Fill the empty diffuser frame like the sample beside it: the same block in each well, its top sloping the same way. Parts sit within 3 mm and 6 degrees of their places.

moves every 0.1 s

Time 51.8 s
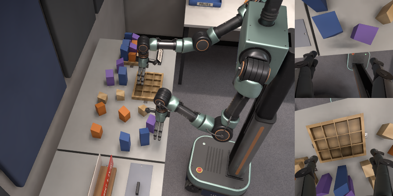C550 R496806557500600500473500404126t500425646i512574647m488574647e576742557 L519806461500600500527500596126t500575645i512426647m488426647e590773435

R502499501t500501500i500499500m500499500 L501499500
R503496504t500509500i500491500m500491500 L502496498
R504491508t500512500i500488500m500488500 L502491494
R505488511t500511499i500489499m500489499 L504488486
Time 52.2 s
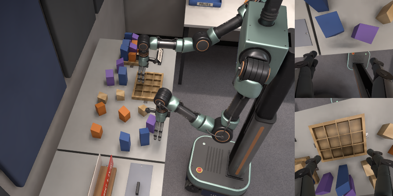C550 R496804559500600500473500404111t500435646i512563647m488563647e576743557 L520804459500600500527500596126t500575645i512426647m488426647e590772433

R505487512t500508499i500490499m500490499 L506487476
R504490509t500506500i500489500m500489500 L507488474
R503495504t500506500i500488500m500488500 L505489481
Rt500506500i500488500m500488500 L503492490
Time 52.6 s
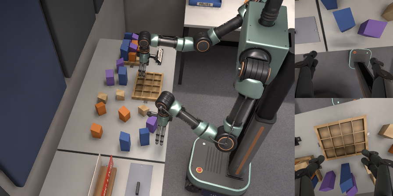C550 R497801561500600500473500404092t500442646i512552647m488552647e577744558 L521800450500600500527500596126t500575645i512426647m488426647e590767418

Rt500507500i500495500m500495500
Rt500508500i500495500m500495500
Rt500509500i500496500m500496500 L501498502
Rt500499500i500499500m500499500
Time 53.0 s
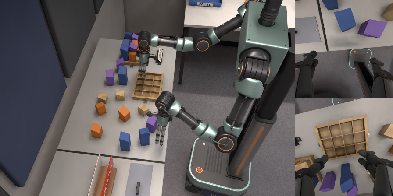C550 R497801562500600500473500404075t500452646i512544647m488544647e577744558 L521799450500600500527500596126t500575645i512426647m488426647e589766416

Rt500505500i500493500m500493500
R502498500t500502500i500498500m500498500
R503498500t500504500i500499500m500499500 L503498500
R503498500t500504500i500498500m500498500
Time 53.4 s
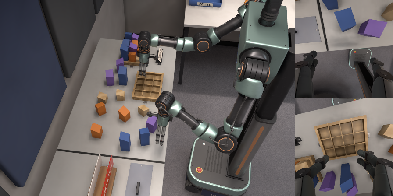C550 R498801561500600500473500404069t500455646i512541647m488541647e577745558 L522798450500600500527500596126t500575645i512426647m488426647e589766416

Rt500502500i500501500m500501500
hold
R502499501
hold
B502500506
B505501517
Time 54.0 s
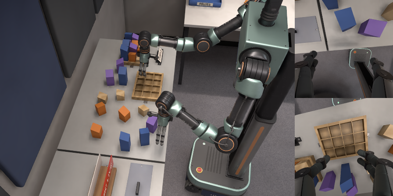C550 R498801561500600500473500404067t500457646i512541647m488541647e577745557 L522798449500600500527500596126t500575645i512426647m488426647e590766416

B510503530
B514504542
B517505553
B519506562
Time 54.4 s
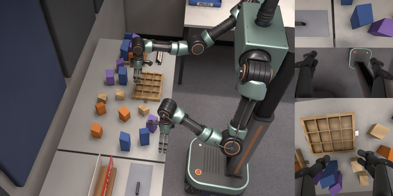C550 R489801548500600500482500402068t500457646i512541647m488541647e566745550 L523798439500600500518500598126t500575645i512426647m488426647e594766411

B522507570
B524508576
B526508580
B526508582
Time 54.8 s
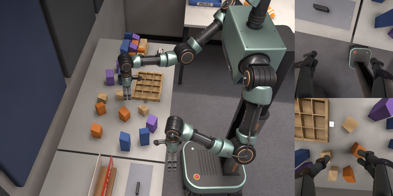C550 R472801510500600500506500400068t500457646i512541647m488541647e548745532 L531798412500600500495500600126t500575645i512426647m488426647e605766402

B525508581
B524508577
B523508575
B522507568
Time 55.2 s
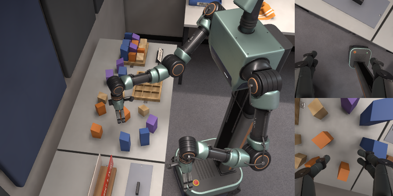C550 R464801471500600500528500404068t500457646i512541647m488541647e534745509 L544798388500600500472500596126t500575645i512426647m488426647e619766395

B519506560
B515504548
B512503538
B508502526
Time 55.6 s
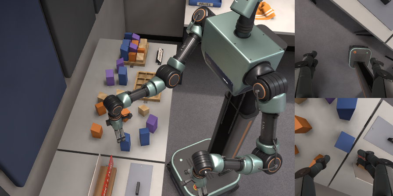C550 R464801444500600501542500409068t500457646i512541647m488541647e528745493 L555799374500600500458500591126t500575645i512426647m488426647e628766393

B504501512
hold
hold
hold
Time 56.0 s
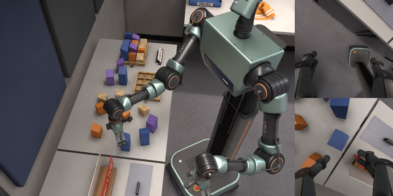C550 R465801441500600500544500410068t500457646i512541647m488541647e527745491 L557798373500600500456500590126t500575645i512426647m488426647e630766393

hold
hold
R498500508500498500500t500497500i500503500m500503500
R495500518500496500500
